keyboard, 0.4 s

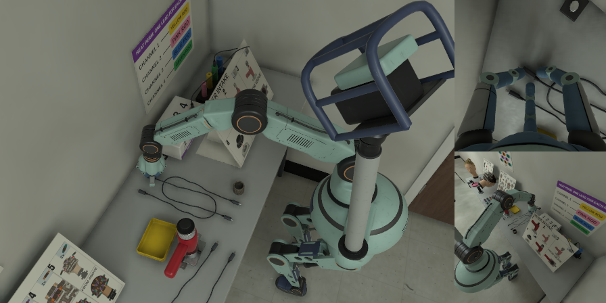R -280 1256 798, -16 99 6, 91 17 -38, 25, tips 0 -19 145, 18 11 146, -18 11 147. Base. Camera 1276, 0 81 59, 100 0 0

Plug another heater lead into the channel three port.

> a2 w1 z4 thumb 0 -3 2
